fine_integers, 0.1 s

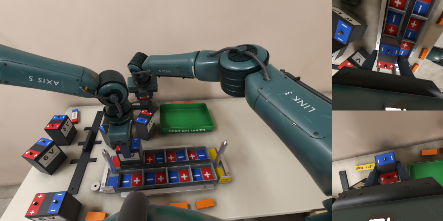R 658 -14 87, 42 -2 -91, -6 -100 -1, 47. L 396 53 101, 0 0 -100, -100 9 0, 57. Base. Head -10 42. Camera 111 -14 486, 73 -13 -67, -17 -98 0
65777,-1376,8722,30621,-882,6820,4699,39625,5320,10062,-21163,23186,20,5695,0,0,0,-1752,7332

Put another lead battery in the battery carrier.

65770,-1424,10622,30622,-895,6811,3702,39799,5731,14323,-21254,23095,9,5695,-4,-2,-1,-1747,7328
